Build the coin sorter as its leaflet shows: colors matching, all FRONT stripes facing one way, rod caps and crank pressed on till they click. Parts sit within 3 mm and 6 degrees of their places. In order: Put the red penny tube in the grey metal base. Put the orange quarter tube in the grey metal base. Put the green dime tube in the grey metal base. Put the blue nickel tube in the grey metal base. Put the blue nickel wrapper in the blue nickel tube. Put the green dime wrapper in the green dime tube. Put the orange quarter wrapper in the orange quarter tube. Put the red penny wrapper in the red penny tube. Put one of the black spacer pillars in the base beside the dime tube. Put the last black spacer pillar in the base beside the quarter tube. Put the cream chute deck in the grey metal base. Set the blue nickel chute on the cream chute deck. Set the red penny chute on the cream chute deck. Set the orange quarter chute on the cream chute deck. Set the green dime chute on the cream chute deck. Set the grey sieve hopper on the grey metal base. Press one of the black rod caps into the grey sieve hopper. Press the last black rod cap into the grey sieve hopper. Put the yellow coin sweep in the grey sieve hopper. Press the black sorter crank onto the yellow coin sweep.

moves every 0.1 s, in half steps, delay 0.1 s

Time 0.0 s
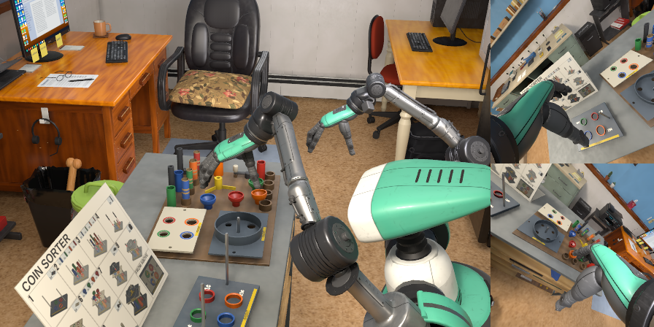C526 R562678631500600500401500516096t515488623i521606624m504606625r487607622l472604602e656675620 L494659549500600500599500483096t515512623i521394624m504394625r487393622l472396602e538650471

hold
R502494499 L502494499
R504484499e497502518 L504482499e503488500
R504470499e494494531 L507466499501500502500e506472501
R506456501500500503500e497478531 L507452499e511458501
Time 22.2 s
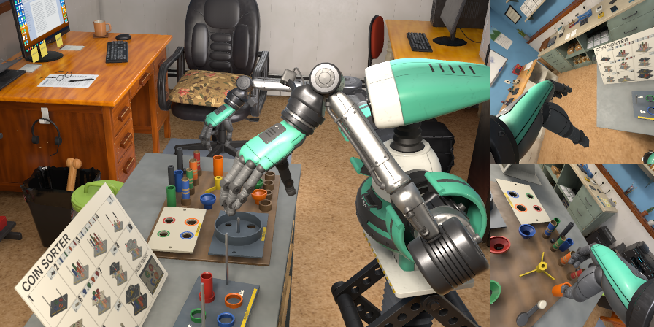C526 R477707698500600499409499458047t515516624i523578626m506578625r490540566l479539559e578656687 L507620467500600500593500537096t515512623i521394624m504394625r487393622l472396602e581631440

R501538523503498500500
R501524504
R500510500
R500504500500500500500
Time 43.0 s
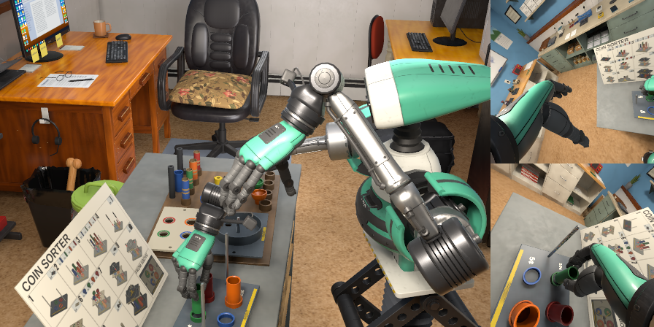C526 R476716521500600499446499416021t515529624i524564626m506564625r490542556l478542551e516675623 L507620467500600500593500537096t515512623i521394624m504394625r487393622l472396602e581631440

R500510503
R501512502
R500510500
R500510500
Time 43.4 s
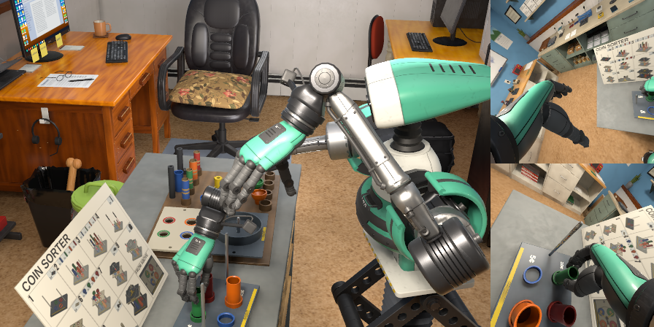C526 R476718521500600499446499416021t515529624i524564626m506564625r490542556l478542551e516676623 L507620467500600500593500537096t515512623i521394624m504394625r487393622l472396602e581631440

R500512500
R500510500
R500508500
R501506502
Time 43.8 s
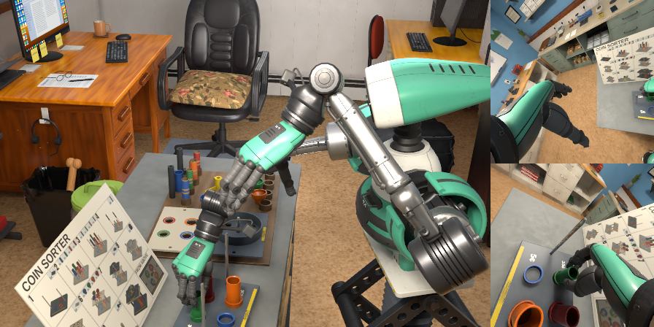C526 R476720521500600499446499416021t515529624i524564626m506564625r490542556l478542551e517677623 L507620467500600500593500537096t515512623i521394624m504394625r487393622l472396602e581631440

hold
Rt500514496r500501500
hold
hold
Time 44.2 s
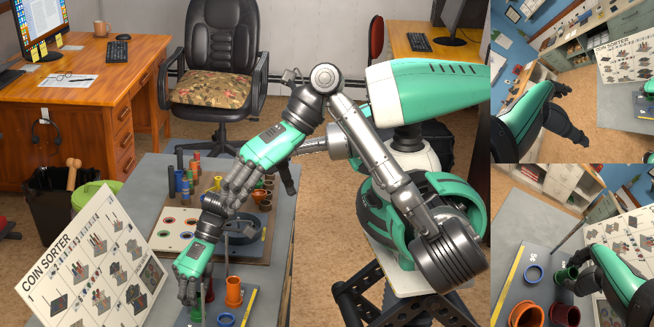C526 R476721521500600499446499416021t515529624i524564626m506565625r490542556l478542551e517677623 L507620467500600500593500537096t515512623i521394624m504394625r487393622l472396602e581631440

Rt500507498i499496499m500496499
Rt501500500i500500501m500499500r500499500
Rt500499500i500501500m500501500
Rt500499500i500502500m500502500
Rt500498500i500502499m500502500
Rt500497500i500503500m500503500
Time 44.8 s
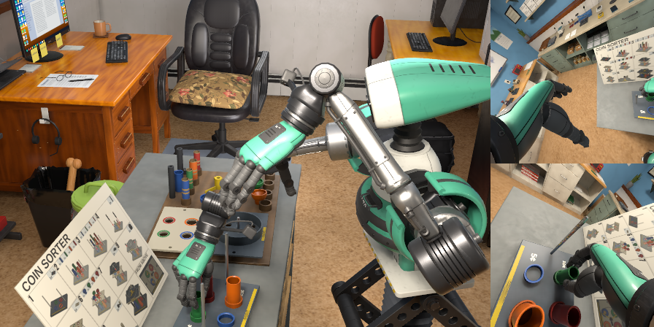C526 R476721521500600499446499416025t515527624i524566626m506567625r490542556l478542551e517677623 L507620467500600500593500537096t515512623i521394624m504394625r487393622l472396602e581631440

Rt500492500i500508500m500508500r500500503l500498503
Rt500491500i500509500m500508500r500499503
Rr500499507l501498506
Rt500497500l500500504
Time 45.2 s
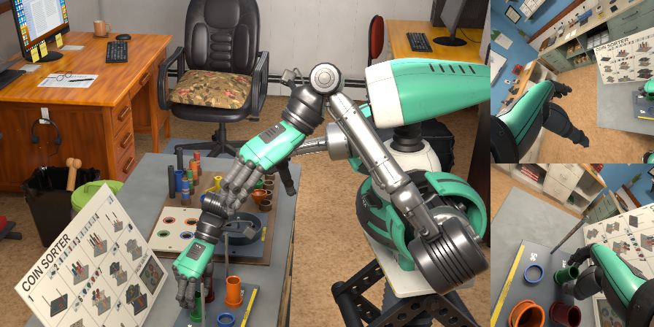C526 R476721521500600499446499416042t515518625i524576626m506575625r490541560l478540554e517677623 L507620467500600500593500537096t515512623i521394624m504394625r487393622l472396602e581631440

Rl500500502
Rr500500502l500500502
Rr500500502
hold
Rr500500502l501500501
hold
R500492500
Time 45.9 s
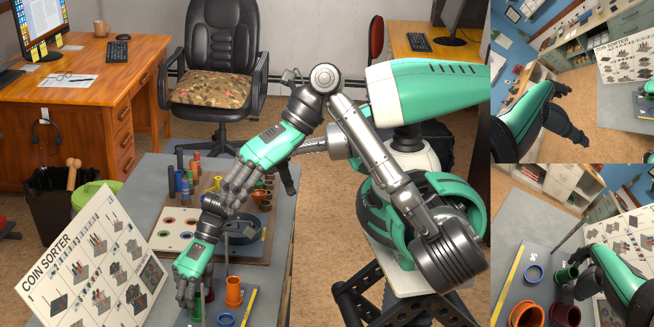C526 R476721521500600499446499416044t515517625i524576626m506575625r490541566l479540559e517677623 L507620467500600500593500537096t515512623i521394624m504394625r487393622l472396602e581631440

R500480500l500499501
R498464504500502500500
R497446515500504500500
R492442540500506500500
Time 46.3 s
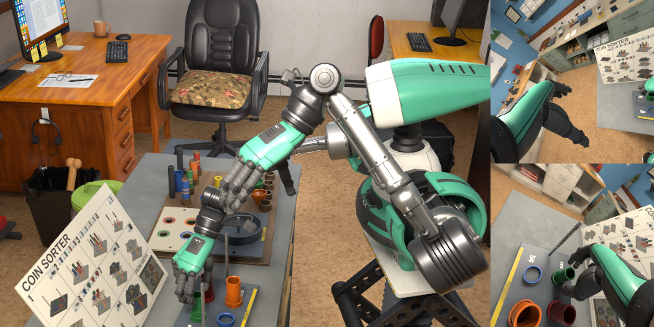C526 R476714522500600499445499417044t515517625i524576626m506576625r490541566l479539560e516675624 L507621467500600500593500537096t515512623i521394624m504394625r487393622l472396602e581631440

R487456575500508497500
R481474603500512497500e516486583
R479486613500512500500
R479488613500512500500
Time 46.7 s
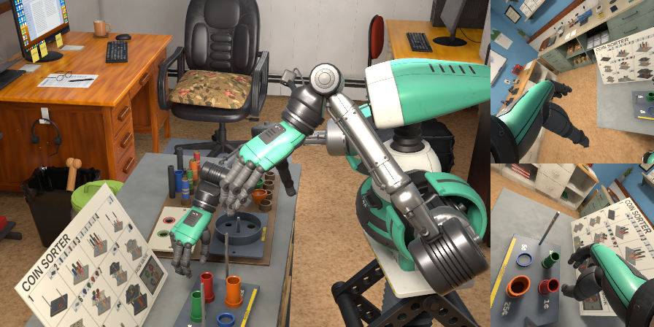C526 R473708538500600499439499421044t515517625i524576626m506576625r490541566l479539560e518672634 L507621467500600500593500537096t515512623i521394624m504394625r487393622l472396602e581631440

R479490613502512499500
R480490612502512499500
R480490612502512499500
R482490613502512499500e543486565
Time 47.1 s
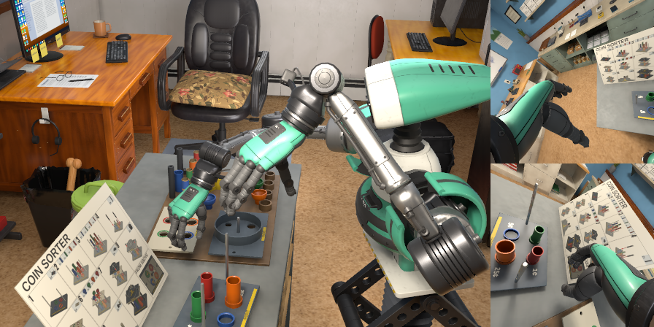C526 R468706564500600499432499427044t515517625i524576626m506576625r490541566l479539560e527671655 L507620467500600500593500537096t515512623i521394624m504394625r487393622l472396602e581631440

R480490615502512499500e545482561
R479490613502512499500e546484556
R479492613502512499500
R478492611500512500500
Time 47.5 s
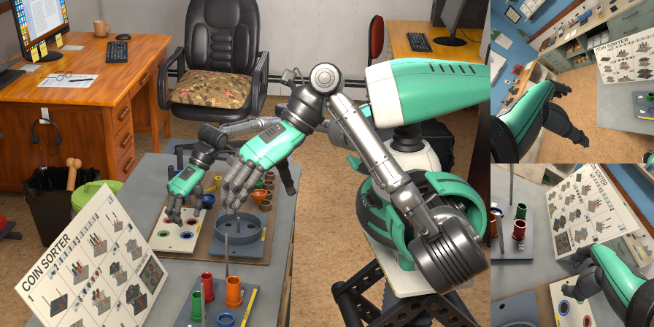C526 R464704585500600499426500432044t515517625i524576626m506576625r490541566l479539560e535669665 L507620467500600500593500537096t515512623i521394624m504394625r487393622l472396602e581631440

R479492613500512500500
R480494612502512499500
R480492612502512499500
R480492612500512500500
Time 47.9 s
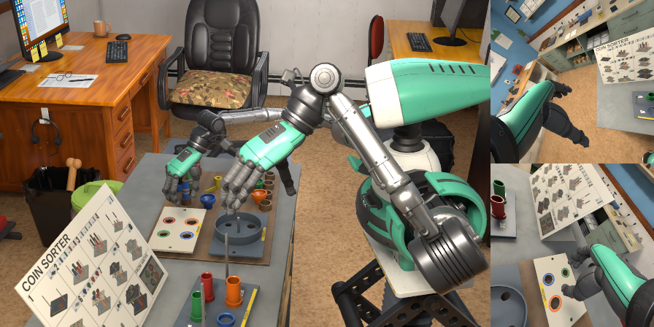C526 R458703612501600500420500440044t515517625i524576626m506576625r490541566l479539560e546666675 L507620467500600500593500537096t515512623i521394624m504394625r487393622l472396602e581631440

R479494613500512500500
R480496612502512499500
R480496612502512499500
R482496613500512500500e520488512
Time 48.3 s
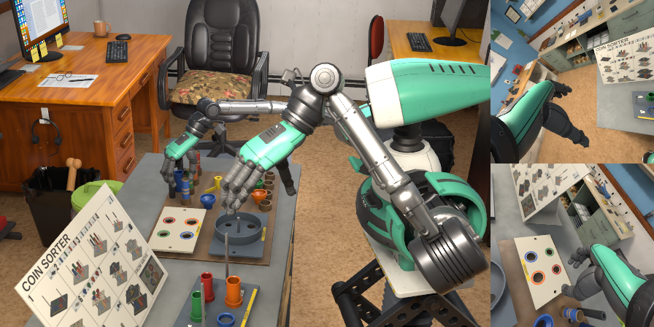C526 R454702635501600500415501447044t515517625i524576626m506576625r490541566l479539560e551665678 L507620467500600500593500537096t515512623i521394624m504394625r487393622l472396602e581631440

R480496612501512502500
R479494613501512502500
R480498612502512499500
R480504612502514499500
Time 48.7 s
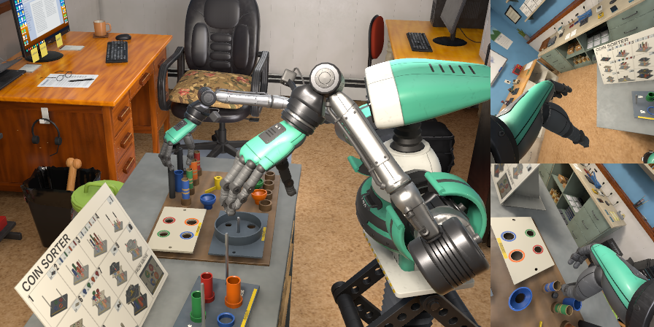C526 R449701659501600500411501455044t515517625i524576626m506576625r490541566l479539560e552664679 L507620467500600500593500537096t515512623i521394624m504394625r487393622l472396602e581631440

R481514609501514502500
R484532588501512502500
R492558553503510500500
R498564523503508500500
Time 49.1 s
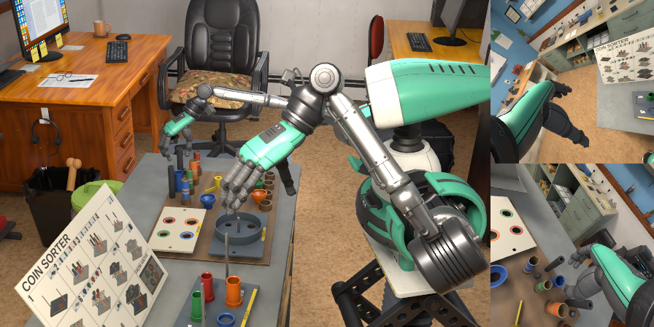C526 R446706676501600499408501462044t515517625i524576626m506576625r490541566l479539560e550665677 L507620467500600500593500537096t515512623i521394624m504394625r487393622l472396602e581631440

R499548506
R500526500
R502512499
R500504500
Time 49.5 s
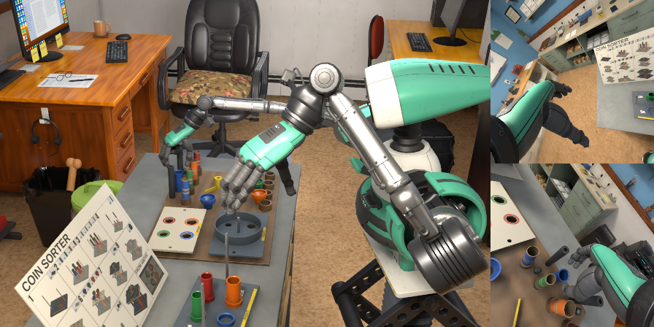C526 R446715678501600500407501464044t515517625i524576626m506576625r490541566l479539560e550668677 L507620467500600500593500537096t515512623i521394624m504394625r487393622l472396602e581631440

hold
hold
hold
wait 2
R502516496
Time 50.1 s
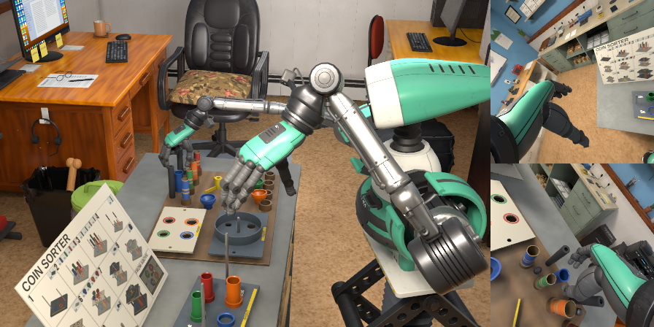C526 R446715678501600500407501464044t515517625i524576626m506576625r490541566l479539560e550668677 L507620467500600500593500537096t515512623i521394624m504394625r487393622l472396602e581631440

R503532495498500501500
R503540497
R500536500e500502500
R500522500
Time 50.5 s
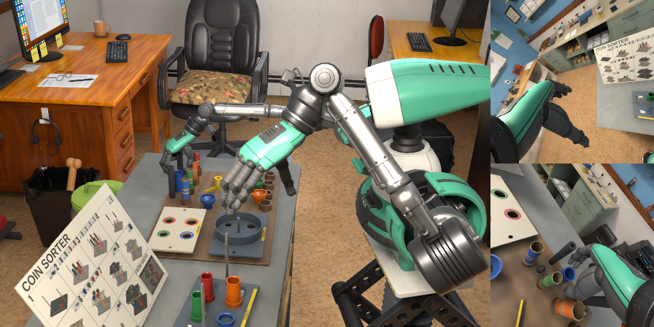C526 R446723677500600500407500464044t515517625i524576626m506576625r490541566l479539560e551669677 L507620467500600500593500537096t515512623i521394624m504394625r487393622l472396602e581631440

hold
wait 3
R500500500
Rt500506500i500494500m500495500
hold
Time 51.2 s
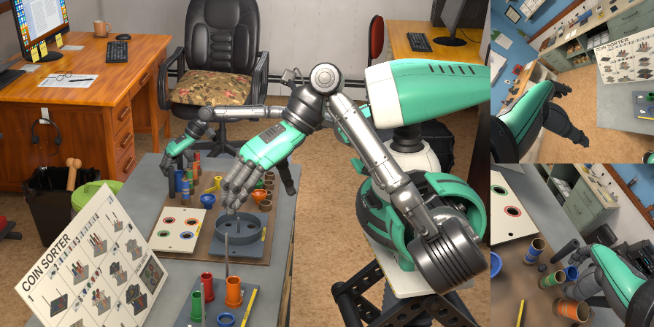C526 R446724677500600500407500464044t515518625i524576626m506575625r490541566l479539560e551669677 L507620467500600500593500537096t515512623i521394624m504394625r487393622l472396602e581631440

Ri500494500m500495500
Rt500505500i500494500m500495500
Rt500504500i500494500m500495500
Rt500505500i500494500m500495500
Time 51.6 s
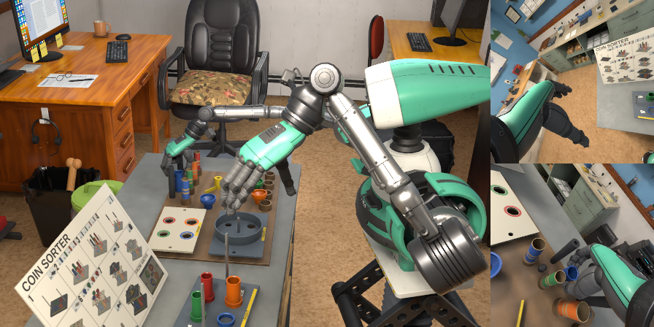C526 R446724677500600500407500464031t515524625i524569626m506569625r490541566l479539560e551669677 L507620467500600500593500537096t515512623i521394624m504394625r487393622l472396602e581631440

Rt500500499i500499500m500495500
Rt501505499i499497499m500499499
Rt501511497i499495498m500497498r500500497l500501498
Rt501515497i499494498m500496498l501500497
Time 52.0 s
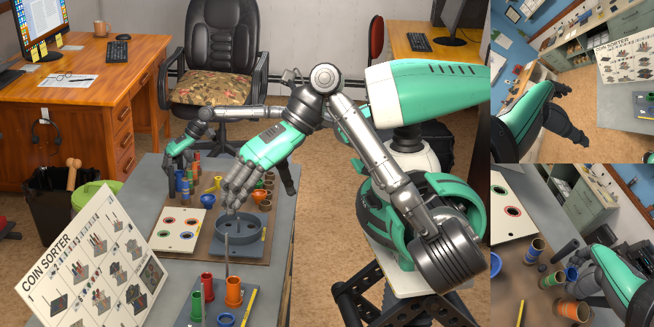C526 R446724677500600500407500464027t515524624i524566626m506566626r490541566l479539560e551669677 L507620467500600500593500537096t515512623i521394624m504394625r487393622l472396602e581631440

R500492500m500495498l501501497
R502482499r500500497l501501497
R502458499i499493498m500494498
R500432497r500500497l500500498
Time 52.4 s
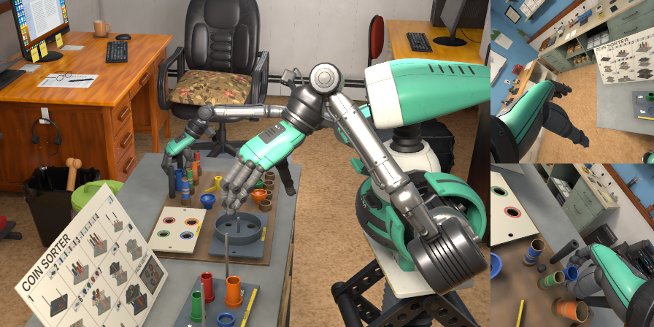C526 R446721677500600500407500464025t514527624i524566625m506566625r490541562l479540556e551668678 L507620467500600500593500537096t515512623i521394624m504394625r487393622l472396602e581631440

R501410492t502513497r500500497l500500498
R503398485l500500498
R507392474i499493498r499501497l500501498
R512394464499500498500t502514496l500501498
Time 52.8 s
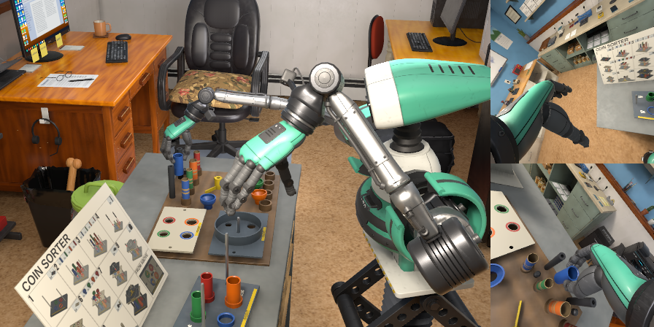C526 R447702675500600500407500464025t515527624i524566625m506566625r491540559l479540553e551663678 L507620467500600500593500537096t515512623i521394624m504394625r487393622l472396602e581631440

R513400450
R518412434r500501498l500501499
R521426418
R525444407e504486502
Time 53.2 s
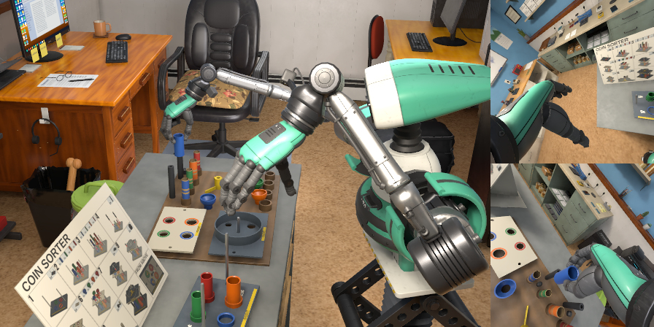C526 R450682663500600500407500464024t515527624i524566625m506566625r490542557l478542551e552660679 L507620467500600500593500537096t515512623i521394624m504394625r487393622l472396602e581631440

R527462398e504488502
R529478393
R529492391
R529500391
